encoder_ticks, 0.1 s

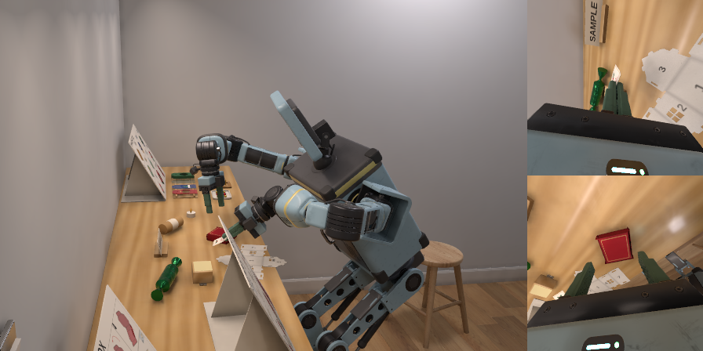R joints 141 33 -87 93 -67 97 109, 515 -129 121, -11 13 -99, -72 -69 -1, 78. L joints 144 45 -101 130 -128 63 -13, 547 107 102, 72 -30 -62, -58 22 -78, 0. Torso joints 269. Base. Camera 1066 1680 789, -36 -89 -28, -93 37 3
3653,2423,1053,3111,1287,3147,3293,78,3689,2564,898,3529,589,2767,1903,0,269,0,0,2048

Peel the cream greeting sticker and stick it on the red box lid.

3653,2424,1053,3111,1287,3146,3293,78,3659,2469,901,3544,516,2736,1948,0,269,0,0,2048
